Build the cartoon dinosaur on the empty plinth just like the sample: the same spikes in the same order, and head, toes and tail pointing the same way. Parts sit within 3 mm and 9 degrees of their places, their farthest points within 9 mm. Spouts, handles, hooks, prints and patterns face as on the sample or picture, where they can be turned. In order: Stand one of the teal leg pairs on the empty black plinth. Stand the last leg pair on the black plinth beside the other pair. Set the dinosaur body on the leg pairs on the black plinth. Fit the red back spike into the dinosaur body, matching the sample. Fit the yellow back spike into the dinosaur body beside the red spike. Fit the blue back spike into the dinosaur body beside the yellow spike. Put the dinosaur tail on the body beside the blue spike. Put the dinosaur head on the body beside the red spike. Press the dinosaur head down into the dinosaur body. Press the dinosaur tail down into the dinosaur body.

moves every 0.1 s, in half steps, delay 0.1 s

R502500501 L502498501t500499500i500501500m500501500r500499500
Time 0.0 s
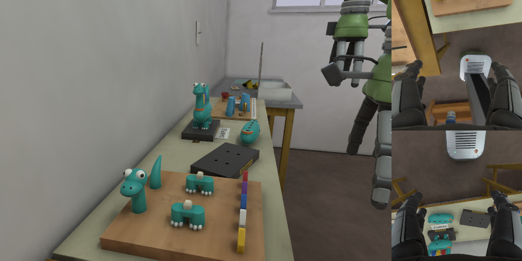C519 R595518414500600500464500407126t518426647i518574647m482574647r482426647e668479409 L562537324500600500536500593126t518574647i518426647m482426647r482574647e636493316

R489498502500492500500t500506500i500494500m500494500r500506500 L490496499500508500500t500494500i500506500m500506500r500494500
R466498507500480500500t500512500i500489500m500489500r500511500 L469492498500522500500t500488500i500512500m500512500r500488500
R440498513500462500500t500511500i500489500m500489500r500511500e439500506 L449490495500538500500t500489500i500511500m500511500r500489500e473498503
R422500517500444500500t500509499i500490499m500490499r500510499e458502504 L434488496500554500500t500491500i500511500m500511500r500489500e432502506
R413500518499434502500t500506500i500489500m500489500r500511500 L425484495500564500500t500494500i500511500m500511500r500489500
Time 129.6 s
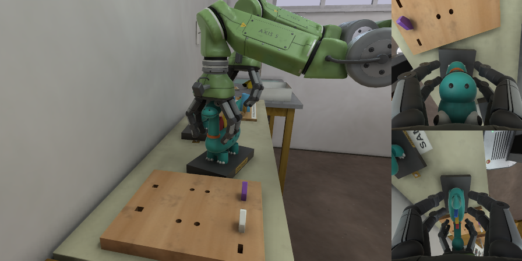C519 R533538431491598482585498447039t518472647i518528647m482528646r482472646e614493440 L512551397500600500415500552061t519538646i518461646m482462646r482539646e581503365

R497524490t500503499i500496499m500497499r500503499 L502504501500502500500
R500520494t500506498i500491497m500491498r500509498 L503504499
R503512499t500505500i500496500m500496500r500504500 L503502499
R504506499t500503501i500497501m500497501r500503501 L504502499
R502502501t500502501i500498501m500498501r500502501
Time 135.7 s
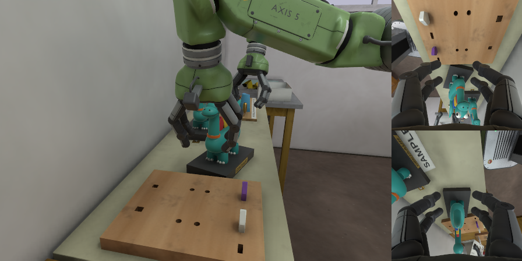C519 R542541445484596475585500447060t518462646i518538647m482538647r482463646e626498445 L506540362509595529404500528060t519538647i518462647m482463647r482538647e577496348

hold
R518484515
R534468529
R544464537
R541470534
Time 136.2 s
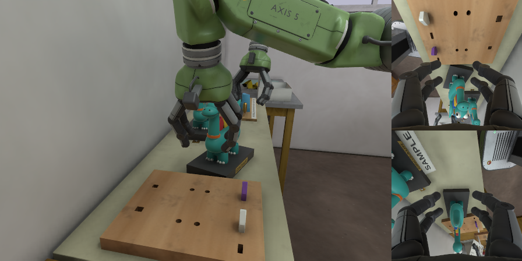C519 R545538448484596475585500447060t518462646i518538647m482538647r482463646e628497446 L506540362509595529404500528060t519538647i518462647m482463647r482538647e577496348

R526476522
R510482508
R502490501
hold
hold
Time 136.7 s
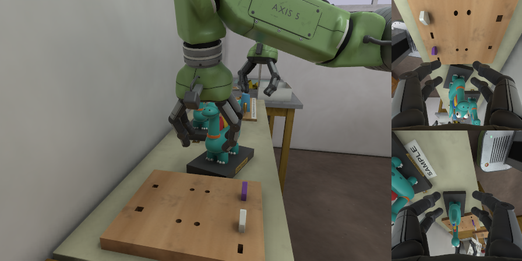C519 R550533453484596475585500447060t518462646i518538647m482538647r482463646e631494447 L506540362509595528404500528060t519538647i518462647m482463647r482538647e577496348

hold
hold
hold
hold
hold
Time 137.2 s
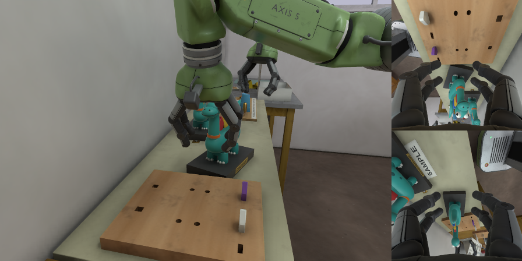C519 R550533453485596475585500447060t518462646i518538647m482538647r482463646e631494447 L507540362508595528404500528060t519538647i518462647m482463647r482538647e577496348

hold
hold
hold
hold
hold
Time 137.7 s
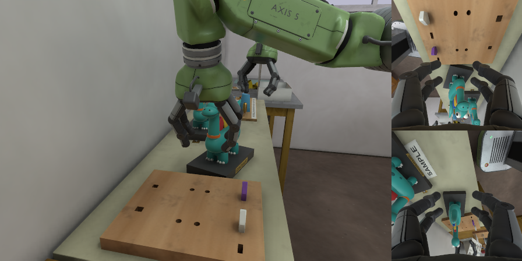C519 R550533453485596475585500447060t518462646i518538647m482538647r482463646e631494447 L506540362509595528404500528060t519538647i518462647m482463647r482538647e577496348

hold
hold
hold
hold
hold
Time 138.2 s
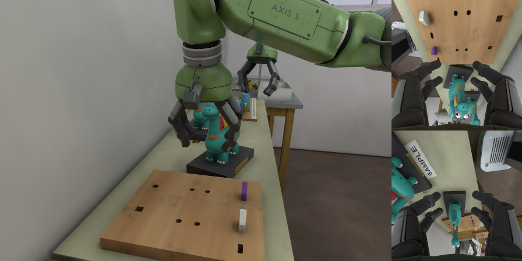C519 R550533453485596475585500447060t518462646i518538647m482538647r482463646e631494447 L506540362509595528404500528060t519538647i518462647m482463647r482538647e577496348

done
